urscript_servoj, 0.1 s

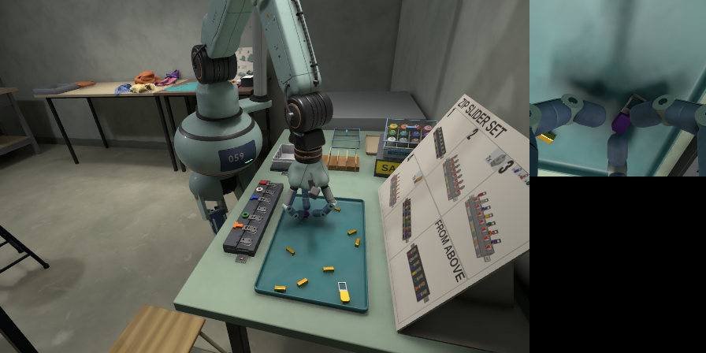R joints 4 40 107 0 27 150, 463 -33 21, 0 -1 -100, -90 -44 0, 24, tips 0 -20 132, 17 10 132, -18 10 133. Torso joints 288. Base. Camera 878 -403 433, -75 46 -48, 56 82 -8
servoj([0.0629, 0.6906, 1.8655, 0.0006, 0.4643, 2.6248])
rq_move(212)
set_thumb([0.000, -0.020, 0.132])
set_index([0.017, 0.010, 0.132])
set_middle([-0.018, 0.010, 0.133])
set_torso([0.288])
set_base([0.000, 0.000, 0.0000])

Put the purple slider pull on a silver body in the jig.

servoj([0.0543, 0.6791, 1.8935, -0.0001, 0.4496, 2.8579])
rq_move(213)
set_index([0.016, 0.010, 0.132])
set_middle([-0.018, 0.010, 0.134])
set_base([0.000, 0.000, -0.0002])
